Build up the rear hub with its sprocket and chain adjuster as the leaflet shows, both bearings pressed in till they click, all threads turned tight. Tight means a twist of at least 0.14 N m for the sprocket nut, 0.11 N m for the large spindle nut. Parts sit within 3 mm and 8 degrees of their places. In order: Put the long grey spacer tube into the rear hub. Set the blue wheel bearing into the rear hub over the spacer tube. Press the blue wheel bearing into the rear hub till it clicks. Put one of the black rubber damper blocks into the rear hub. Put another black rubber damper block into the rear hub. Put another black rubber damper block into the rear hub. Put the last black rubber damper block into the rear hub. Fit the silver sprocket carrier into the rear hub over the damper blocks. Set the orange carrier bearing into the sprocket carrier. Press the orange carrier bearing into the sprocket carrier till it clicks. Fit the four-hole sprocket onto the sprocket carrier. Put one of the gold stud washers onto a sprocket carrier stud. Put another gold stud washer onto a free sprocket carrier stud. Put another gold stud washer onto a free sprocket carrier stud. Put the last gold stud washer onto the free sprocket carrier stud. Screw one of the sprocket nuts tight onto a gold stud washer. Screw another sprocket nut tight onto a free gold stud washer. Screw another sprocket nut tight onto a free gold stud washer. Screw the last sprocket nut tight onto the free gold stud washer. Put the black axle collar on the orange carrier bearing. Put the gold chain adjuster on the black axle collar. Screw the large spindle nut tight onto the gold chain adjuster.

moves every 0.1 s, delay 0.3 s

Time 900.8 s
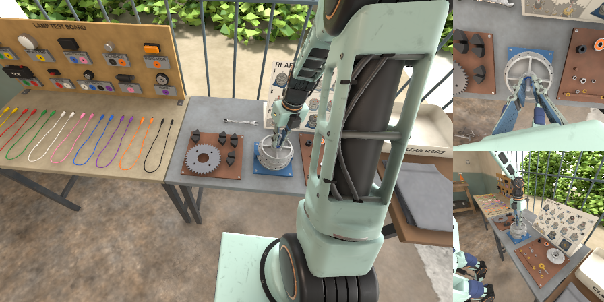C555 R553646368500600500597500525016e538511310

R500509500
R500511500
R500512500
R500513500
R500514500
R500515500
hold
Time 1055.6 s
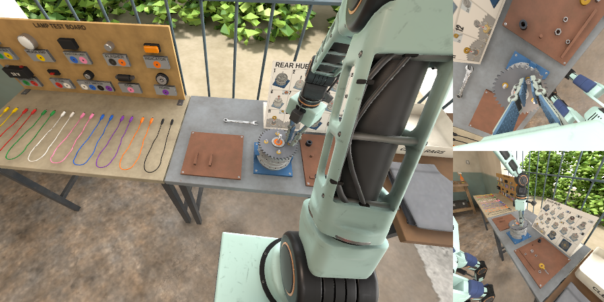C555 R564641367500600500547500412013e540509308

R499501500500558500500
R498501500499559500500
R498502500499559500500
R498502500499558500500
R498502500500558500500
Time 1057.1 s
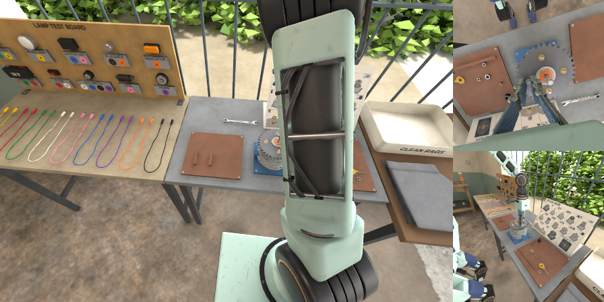C555 R564641367501600500401501511013e523514313

hold
hold
hold
R500500500500498500500
R499500500500479500500
R499500500500455500500
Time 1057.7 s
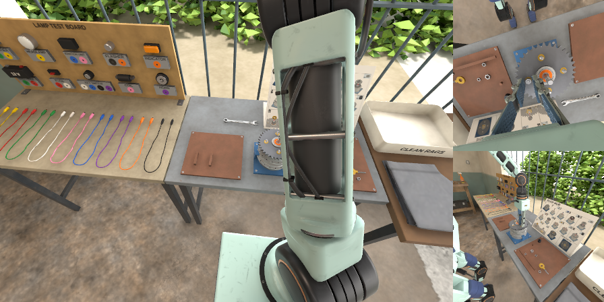C555 R564641367500600500401500511022e523514313

R500499500501443500500
R500499500501440501500
R500500500500440500500
R500500500500439500500
R499500500500440500500
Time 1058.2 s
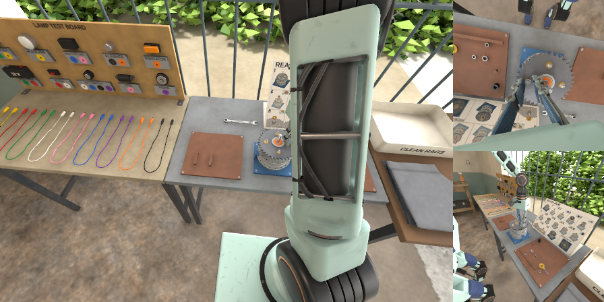C555 R564641367500600500414500448022e530512310

R501500500501441500500
R501500500501440500500
R500499499500440500500
R500500500500440500500
R500500500500440500500
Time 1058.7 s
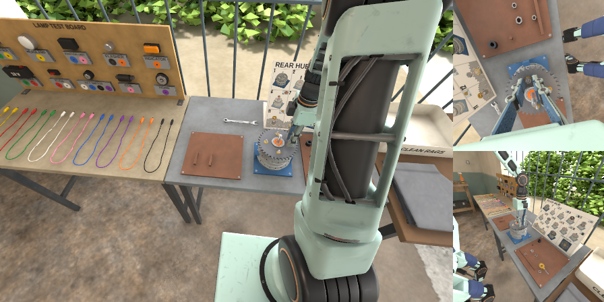C555 R564641367500600500510500401022e539509308

R500500500500441500500
R500499500500440500500
R500500500500440500500
R501500500500440500500
R501500500500440500500
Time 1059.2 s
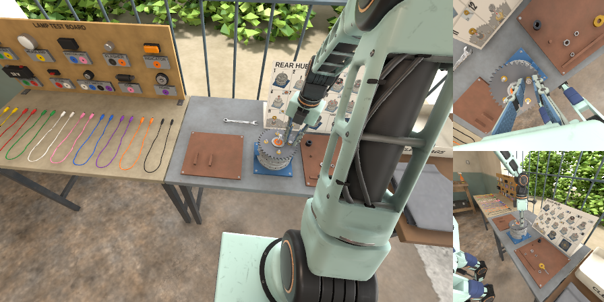C555 R564641367500600500594500466022e547509306

R500500500500440500500
R500500500500440500500
R500500500500440500500
R500500500500439500500
R500500500500440500500
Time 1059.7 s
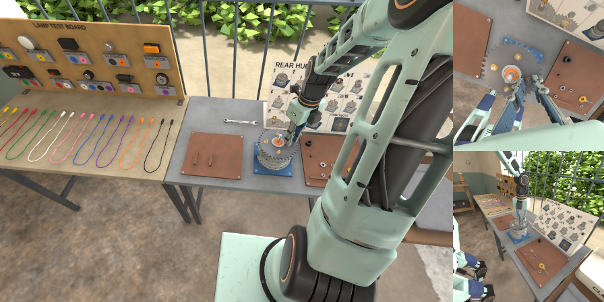C555 R564641367500600500572500570022e555509304

R500500499500440500500
R501500499500441500500
R500501500499440500500
R500501500499440500500
R500501500500440500500
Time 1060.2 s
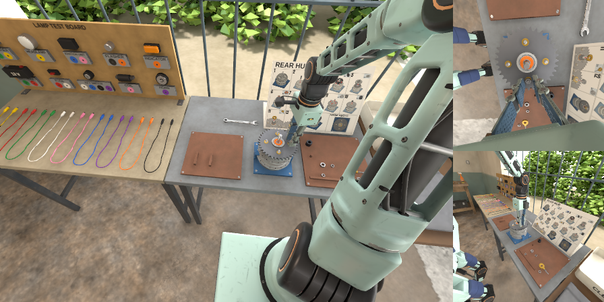C555 R564641367500600500468500595022e564510302

R501501500500441500500
R500501500500460500500
R500500500500484501500
hold
R500500500500500500500
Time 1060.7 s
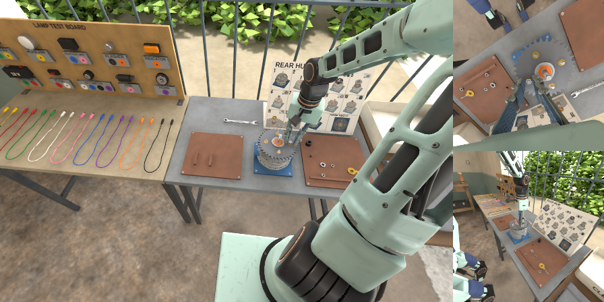C555 R564641367501600500401501517022e573513301

hold
R500500500500500500488
R500500500
hold
hold
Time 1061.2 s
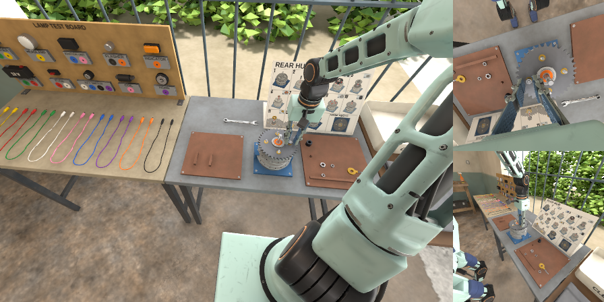C555 R564641367500600500400500510022e574513301

R500500500500502500500
R500500500500520500500
R500500500500544500500
R500500500500557500500
R500500500500560500500
